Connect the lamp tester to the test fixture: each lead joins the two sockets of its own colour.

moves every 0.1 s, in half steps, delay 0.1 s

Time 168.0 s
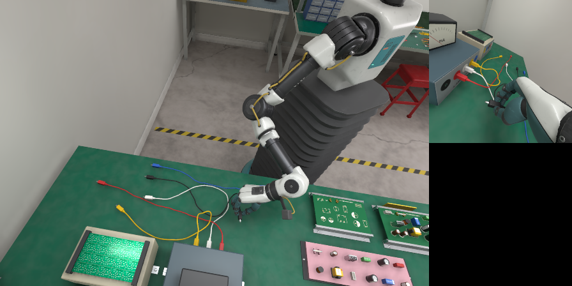C552 R535696326478596483405484528007t516536624i524559626m506559625r490543556l478542551e552642405

R498506486t501517494i498490496
Rt501516495i498490497m500492497
hold
Rt501516495i498491497
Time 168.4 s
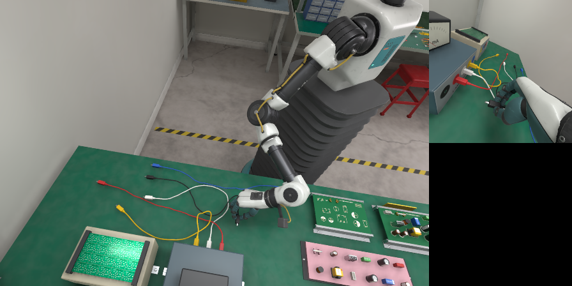C552 R534697324477596483407483533008t516536624i524558626m507559625r490543556l478542551e555644402

Rt501514495i498492497m499493497
Rt501512497i499493498m499494498
Rt500510497i499494498m499495498
R500496502t500509497i499495498m500496498
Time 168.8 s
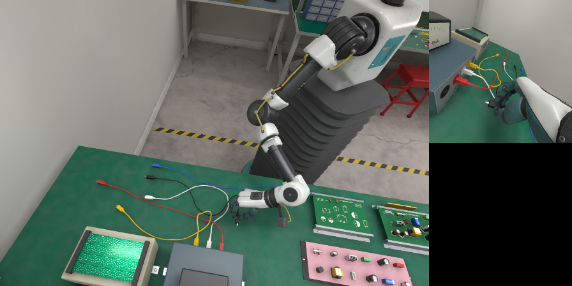C552 R534697324477596483407483533008t516535625i524558626m506558625r490543556l478542551e555644402

Rt500507498m500497499
Rt500506498i499496499m500498499r500500501l500500501
Rt500508498m500497499r500499502
Rt500509497i499495498m500496498r500500501
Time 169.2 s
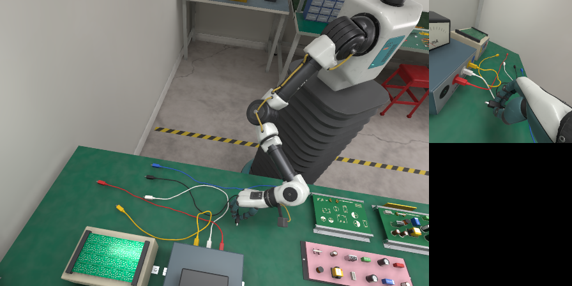C552 R534697324477596483407483533009t515535625i524559626m506559625r490542557l478542552e555644402

hold
R500496490502500500500t500508498
R497498470504502499500t500510497
R495500448508504501500t501514496i499493498m499494498
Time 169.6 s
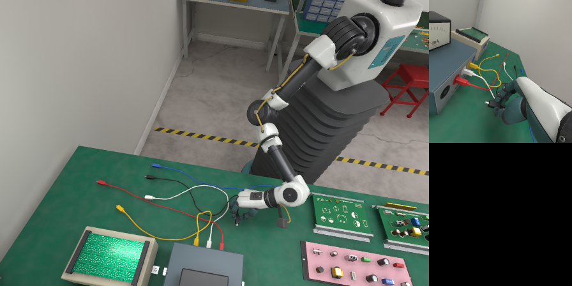C552 R534697322477596484407483533009t515535625i524558625m506558625r490543557l478542552e556644400

R492502432510504500500t501516495i499492498r500500499l501500499
R494502432508504501500
R494502442504502499500i498491497m500493497
R496502456t500514495i498492497r500501499
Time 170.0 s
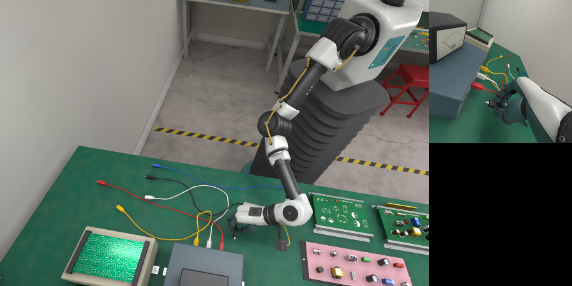C552 R531698309477597490408482534008t516536624i524558626m506558625r490542556l478542551e566644386

R496502466t500510497i499494498m500495498
R498500478t500507498i499496499m500497499
Rt500506498r500500501l500500501
Ri499496499m500498499r500499502
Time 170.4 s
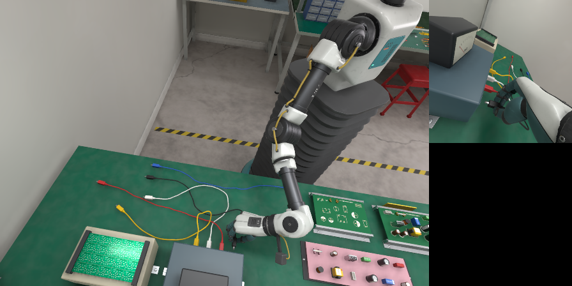C552 R531699304478597490408482534009t515535625i524559626m506559626r490543556l478542551e570643380

Rt499505499i500496499r500499503l500499502
Rl501499502
Rt500506498r500499502
Rt500506498i499497499
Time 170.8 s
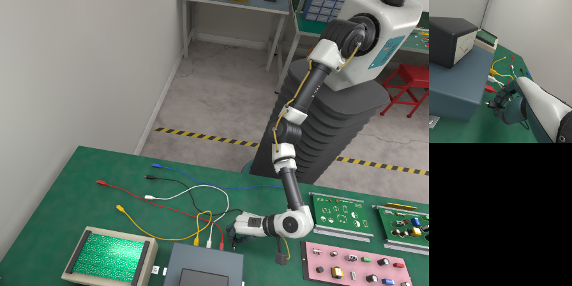C552 R531699304478597490408482534009t515534625i524558626m506559625r490542559l479541553e570643381

Rl500500501
R501494504r500500501
Rt500508498m500497499
Ri499496498r500500499
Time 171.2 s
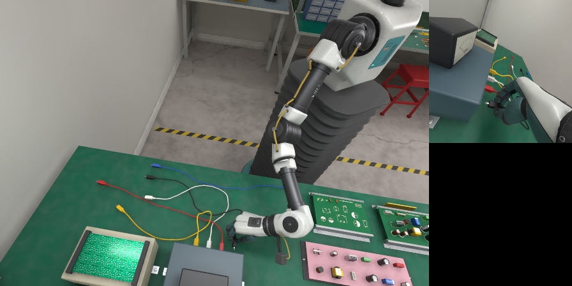C552 R531699305478597490408482534009t515534625i524558626m506559625r490541560l478541554e570643381

Rt500509497r500501498l500500499
Rm500496498l500500498
Ri499495499r500501498
R502498498498500500500t501513496i499493498m500494497l500501498
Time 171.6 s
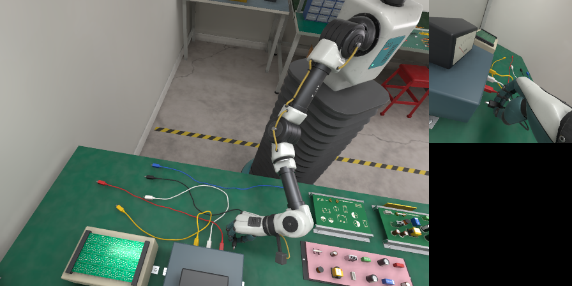C552 R530699305478597490408482534009t515535624i524559626m506559625r490542558l478541553e570643381

R501498492494498501500t501516494i499491497m499492496r499500498
R500498486490498502500t501516495m499493497
R499498482r500501499
R501498482496502501500r500501499
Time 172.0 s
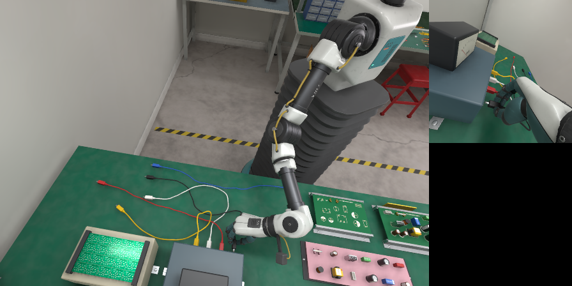C552 R530699302477596486408483534008t515535624i524558626m506558625r490542556l478542551e571643380

R501498482496506501500
R501496486498508500500t502514495i498493497
R503496491498506500500t502514496
Rt503514495
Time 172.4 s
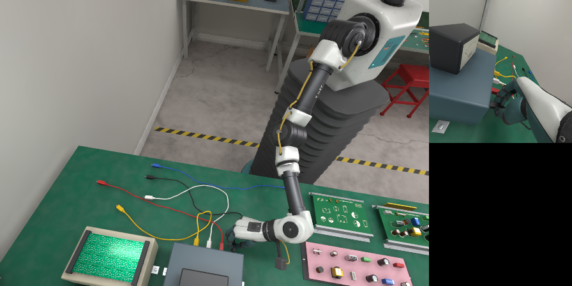C552 R530699300476596486409483538008t513535624i524558625m506559625r490543556l478542551e573642377

Rt503517494i498491497m500491496
Rt504519493i498490497
Rt504520493m500490496
R503494495500498500500l501500499
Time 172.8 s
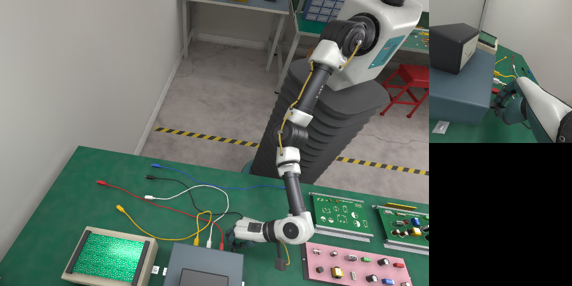C552 R530699300476596486409483538007t513536624i523558626m506559625r490543556l478542551e574642376

R503492493502500500500t504518494m500491496
R502492489504502499500t503515495i499491497m500491496
R503490485504506499500t503513496i499492497m500492497
R503492481502508500500t503511496i499493497m500493497
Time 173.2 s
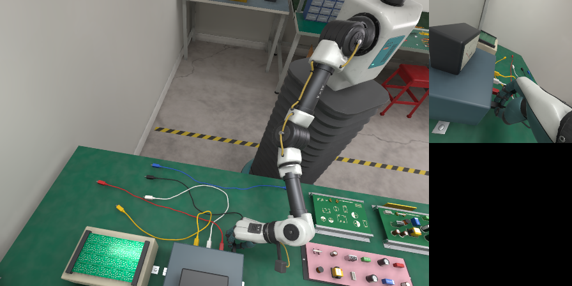C552 R530699299476597489410482540008t513536624i524558626m506560626r490543556l478542551e576641373

R504492477500510500500t503510497i499494498m500494497
R506492477496508501500t504509497
R506492479496508501500t506511497i498493498m500491497
R507492481496506501500t506517494i498490496m500487495
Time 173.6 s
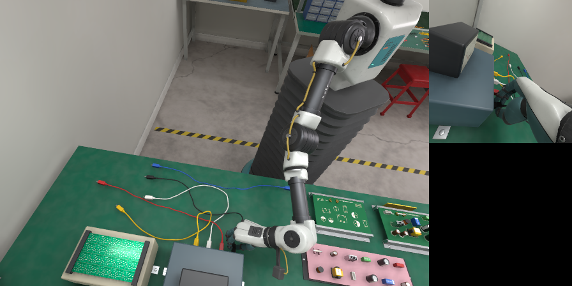C552 R529699298475596492413481546008t511537623i524558626m506562626r490543556l478542551e580638367

R507492481496506501500t506520492i497488495m500486494
Rt506519493i498488496
R507492482494500499500t507518493i498489496
R507494482494496499500t507519493i498488496m499484494
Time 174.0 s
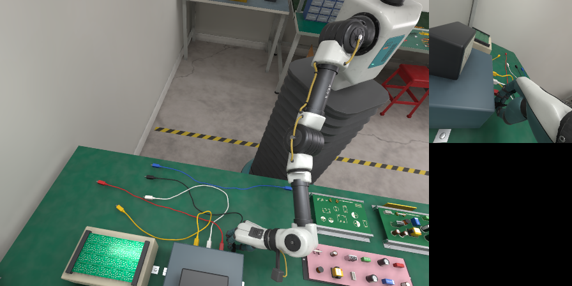C552 R530698298474596493415481549007t510539623i524558626m506564626r490543556l478542551e581636365

R505494483496492499500
R505496485498490498500t507517494m500485494
R504496489498490498500t507515495i497489496
R505498495496488499500t507514495i498490496m501486495
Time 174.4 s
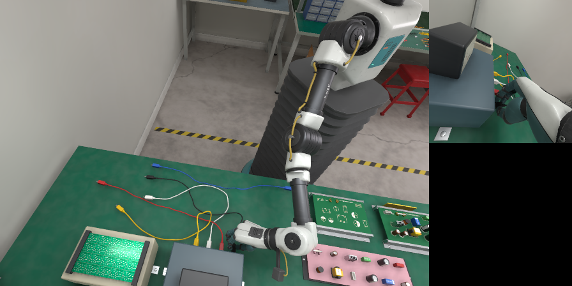C552 R530699298475596492413481546007t510539623i524559626m506564626r490543556l478542551e580637366

R504498501496488499500t506512496
R505498503496490499500t506511496i498491497m500488496
Rm500489496
Rt503511496i498492497m500491496
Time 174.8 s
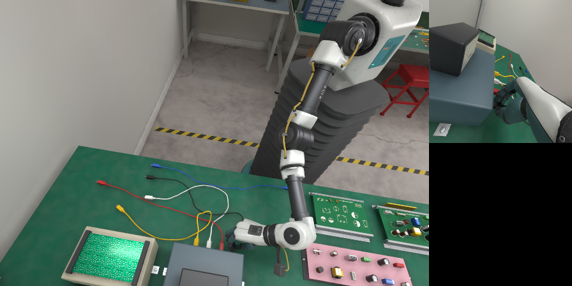C552 R530699299476596489411482542008t512538624i524559626m506562626r490543556l478542551e576640372

Rm500492497
Rt503513496
R504494497500498500500t503516494i498491496m500490496
R504492497504500499500t503517494i497490497
R503490495506500499500
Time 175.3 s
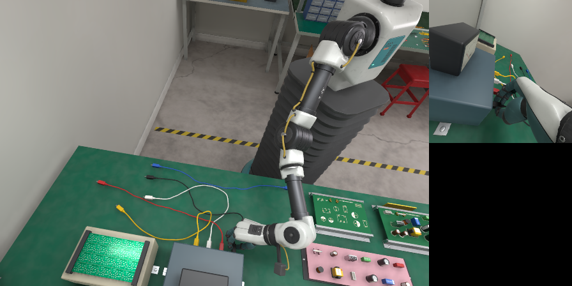C552 R530699299476596489411482541007t512538623i525559626m506561626r490543556l478542551e577640372

R504490489506502499500t503519493i497489497m500489496
R503490483502504502500t502517494i498489496
R502490479500506500500t502514495i498490496m500490496
R504492479498506500500t503511496i499492497m500491496
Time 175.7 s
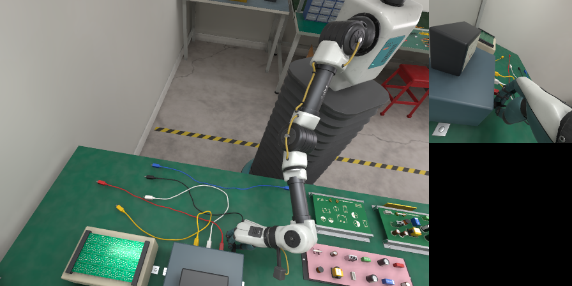C552 R530698298476597494412481543007t511538623i524559626m506562627r490543556l478542551e580637366

R504490479496504501500t503509497i499494498m500491497
R507490481494504501500t504508498
R507490482494504501500t507510497i498492497m500488496
Rt507511497
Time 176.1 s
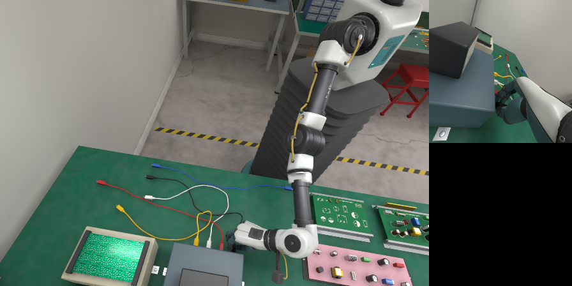C552 R530698297475597495414481548008t508538623i524558626m505565627r490543556l478542551e582634363

R505496493t508510497i499494498m500488495
R503498495500494498500t508509497i500498499m500489495
R502500500500492498500t507508498
R500500502500490498500t507507498
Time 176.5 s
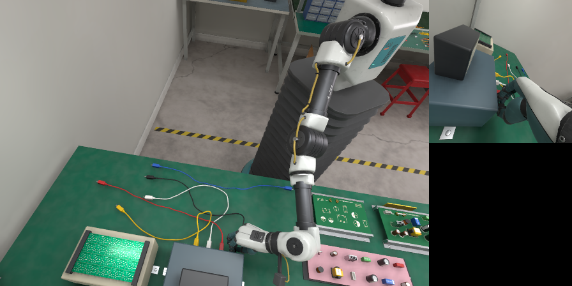C552 R530697296475597494414481547005t509539623i524554624m506564627r490543556l478542551e582635363

R502502510500492500500t506511497m499487495
R502502514500494500500t506515495i499497500m499486494
R502502514t506516494
Rt504514495
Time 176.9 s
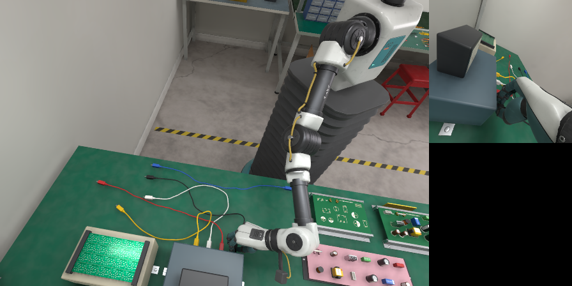C552 R530698296476597492411481542005t511538623i524555624m506563627r490543556l478542551e579638368

Rt503511496i499499499m500488494
Rt503509497i500501500m500490495
R499496506502500500500t501504499i500501500m500494497
Rt500505498
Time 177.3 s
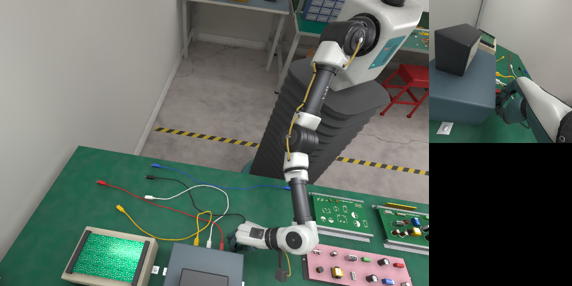C552 R530698297476597492411481542001t513541622i523554624m507560626r490543556l478542551e579638368

Rt500503499m499496498
Rt500501500m500499500
Rt500498500i500502500m500502500
Rt500496500i500504500m500504500
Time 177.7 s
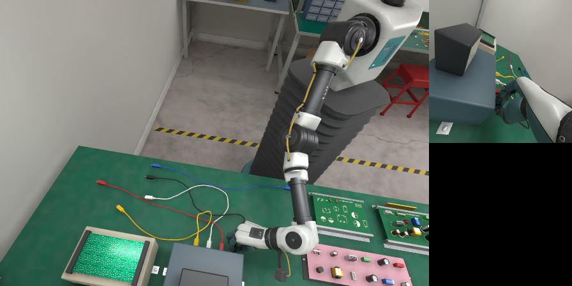C552 R530698297476597493411481542003t513540623i523555625m507560626r490543556l478542551e579638368

Rt500490500i500510500m500509499r500499502l500499501
R502496502t501489501i500511500r500498504l500499503
Rt502490502i500509501r500497505l500498506
R502496502m500501500r500499506
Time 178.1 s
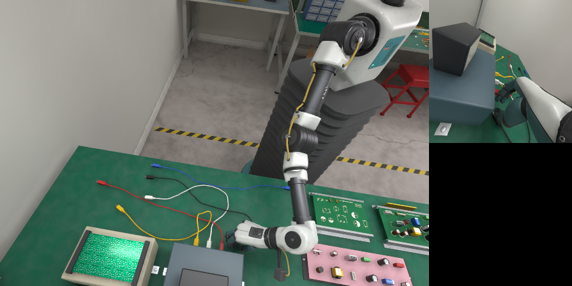C552 R530698298476597493411481542021t513530623i523565625m507568625r490542558l478541552e579638368

Rt501497501l500499502
Rr500501503l501500502
Rt501499500r500500502
Rr500500502
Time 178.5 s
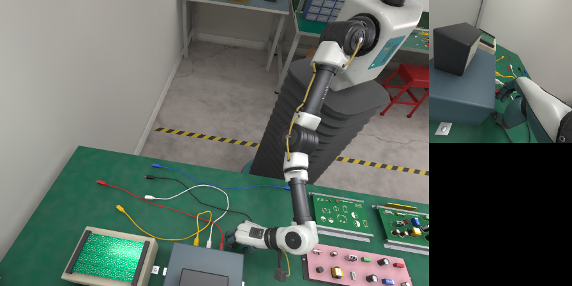C552 R530698298476597493411481542027t515526624i523568625m507568625r490541565l479539558e579638368

Rl500500502
Rr500499501
Rr500499501
hold
R502492510498504500500l501500501
R503488518498508498500
R506484523495516497500
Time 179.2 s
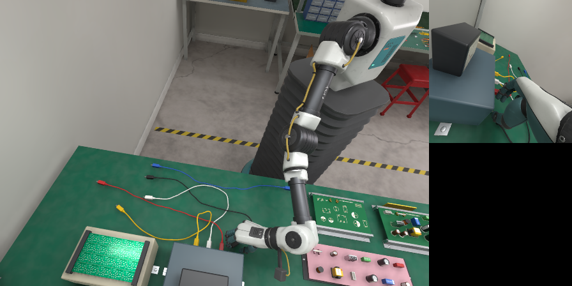C552 R530698298476597493412481544028t515526624i523568625m507568625r490540566l479539559e579638368

R509480525493524497500
R512482522493532497500
R514486520493536495500
R515488516493536495500
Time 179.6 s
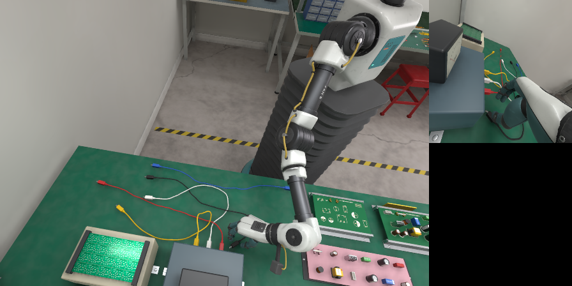C552 R532695303477597493422486561028t515526624i523568625m507568625r490540566l479539560e577638369

R515488516491536496500
R515486516491536496500
R513486516491536496500
R511488514493530495500
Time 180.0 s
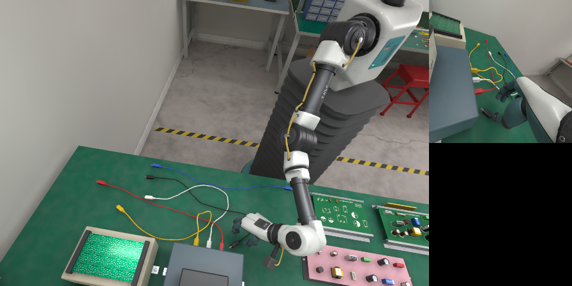C552 R535693305478597493439492579028t515526624i523568625m507568625r490540566l479539560e577637367

R508492511495520497500
R505494507498512498500
hold
hold
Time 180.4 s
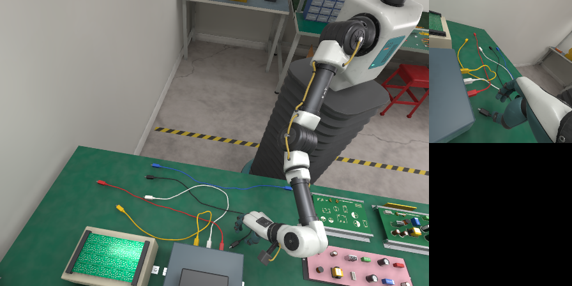C552 R536693306479597493447495585028t515526624i523568625m507568625r490540566l479539560e576636366

hold
R501504504e500508498
R501520504e498524498
R501540504e500542498
R502546502e500550498
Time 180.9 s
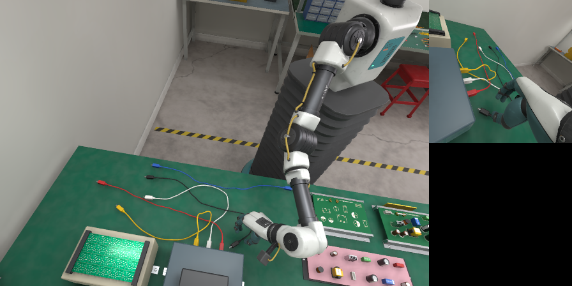C552 R536696306479597493447495585028t515526624i523568625m507568625r490540566l479539560e577640366

R502540502e496550499
R502524500e494538499
R500508502
hold
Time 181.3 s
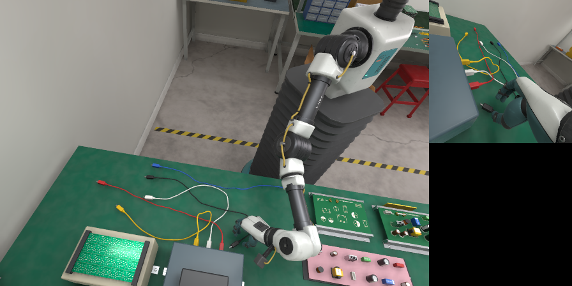C552 R536704306479597493447495585028t515526624i523568625m507568625r490540566l479539560e576648366

hold
hold
hold
R496512499500502500500
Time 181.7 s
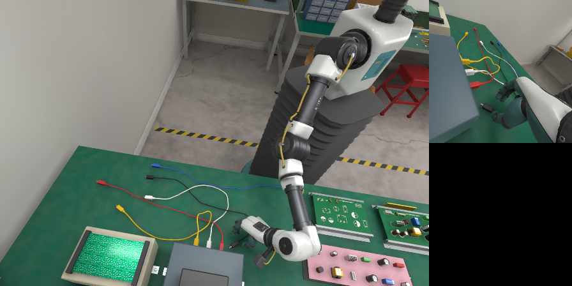C552 R536704306479597493447495585028t515526624i523568625m507568625r490540566l479539560e576647366

R491528496500504500500
R489538498500504500500
R494538499500504500500
R496528503
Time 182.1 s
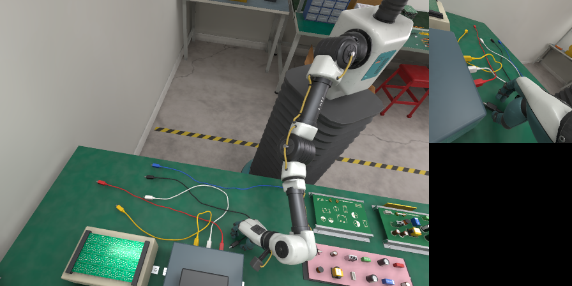C552 R535709305479597493449495586028t515526624i523568625m507568625r490540566l479539560e579645363

R500516502
R501504504
hold
Rt500499500
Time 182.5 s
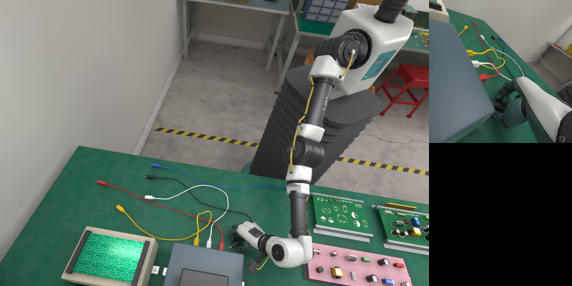C552 R534713305479597494450495586027t515526624i523568625m507568625r490540566l479539560e583642358

Rm499500500
hold
R501490504t500499500
R501474506
R503448506
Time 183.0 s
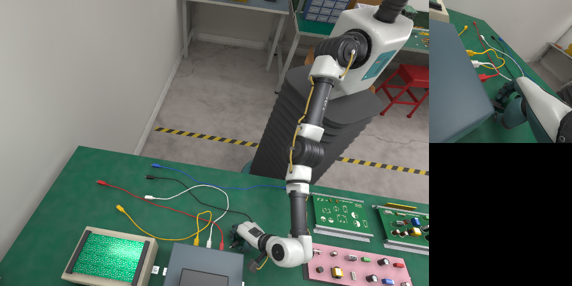C552 R534712305479598494450495586028t515525624i523568625m506568625r490540566l479539560e581643360

R508426511
R514436512
R514470512
R512500508
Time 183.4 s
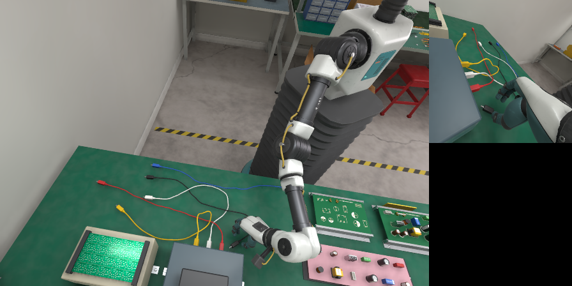C552 R536701306479597493450495586028t515525624i523568625m506568625r490540566l479539560e575647366

R505506505
hold
hold
hold
R496512499
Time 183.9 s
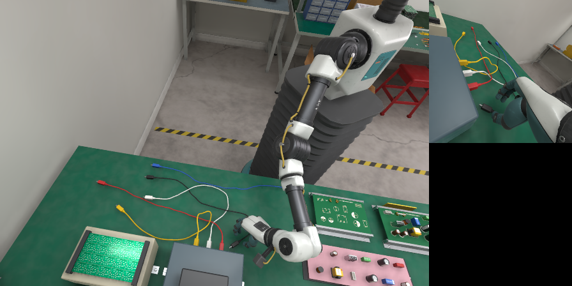C552 R536703307479597494450495586028t515525624i523568625m506568625r490540566l479539560e575647366

R489530496
R489542494
R491542496
R496530499
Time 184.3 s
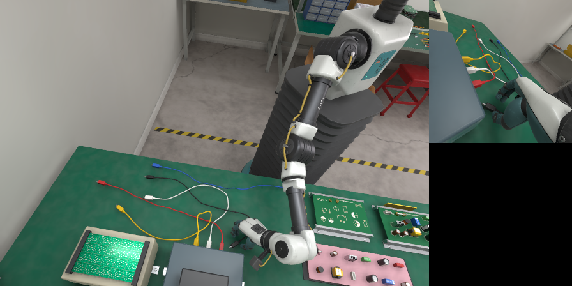C552 R534709305479598494450495586028t515525624i523568625m506568625r490540566l479539560e580644361

R500518502498498500500
R501506504
hold
Rm501500500
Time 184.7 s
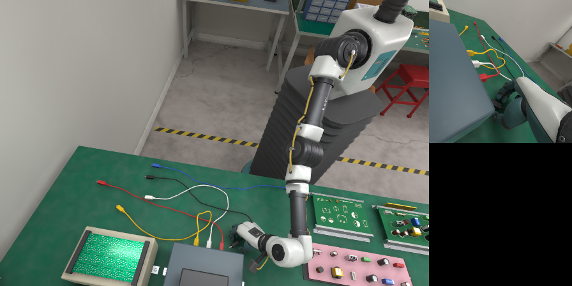C552 R534713305479597493449495586028t515525624i523568625m506568625r490540566l479539560e582643359

hold
Rt500501500
R501490504
R501474504
R503448506
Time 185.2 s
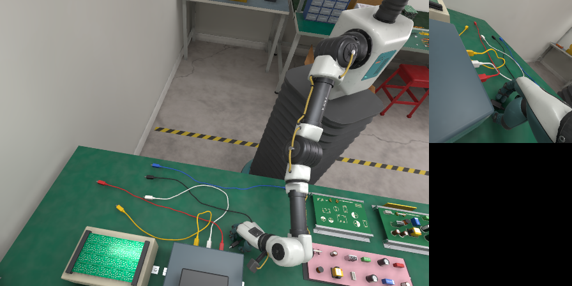C552 R534712305479597493449495586027t515526624i523568625m507568625r490540566l479539560e581644360

R508426509
R512436512
R512470512
R512500510
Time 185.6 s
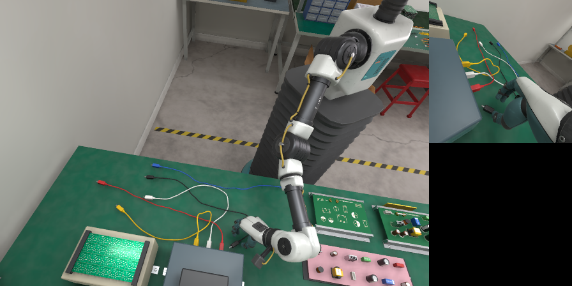C552 R536702306479597493449495586027t515526624i523568625m507568625r490540566l479539560e575647366

hold
hold
hold
R496514499
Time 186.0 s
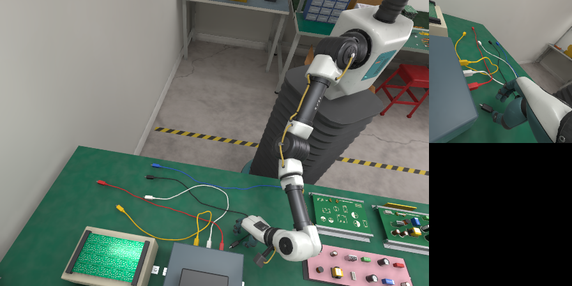C552 R536703306479597493449495586027t515526624i523568625m507568625r490540566l479539560e575647366

R489530494
R489542494500502500500
R491542496
R498532498500500500500
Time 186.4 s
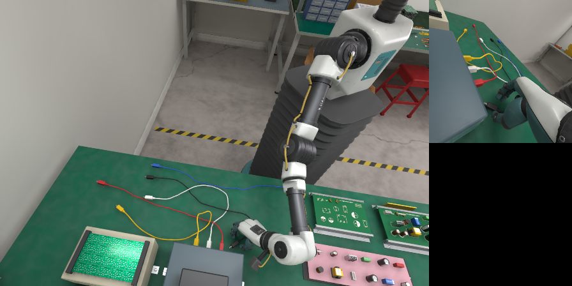C552 R534710305479598493450495586027t515526624i523568625m507568625r490540566l479539560e580644361

R500518502
R503504504
hold
Rt500499500
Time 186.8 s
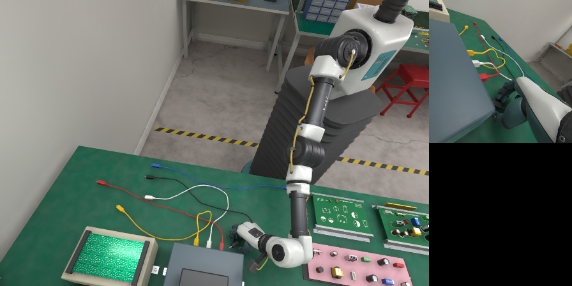C552 R534713305479597493449495586027t515526624i523568625m507568625r490540566l479539560e583642358

Rm499500500
hold
R501490506t500499501
R501474506
R503448506
R508426509
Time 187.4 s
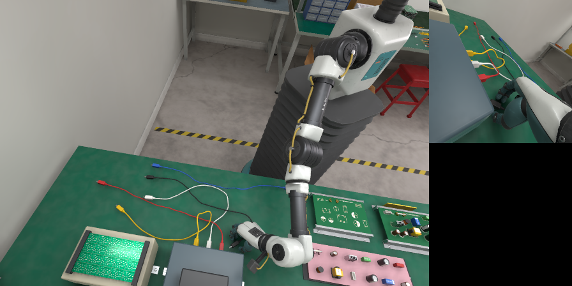C552 R534711305479597493449495586028t515525625i523568625m506568625r490540566l479539560e580645361

R512436512
R512470512
R512500510
hold
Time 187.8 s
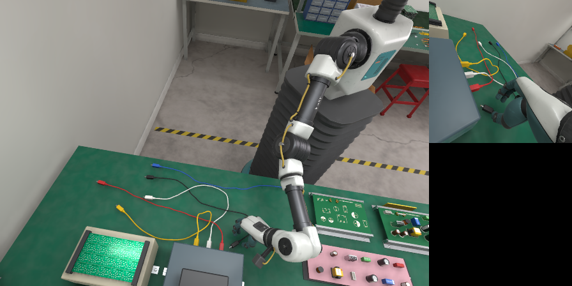C552 R536702306479597493449495586028t515525625i523568625m506568625r490540566l479539560e575647366

hold
hold
R496512499
R489530494
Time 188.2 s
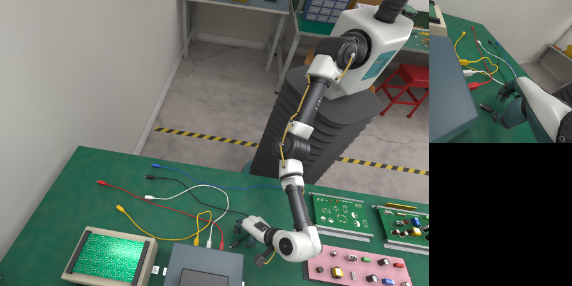C552 R536703306479597493450495586028t515525625i523568625m506568625r490540566l479539560e576647365

R487542494
R491542496
R496532501
R500518502
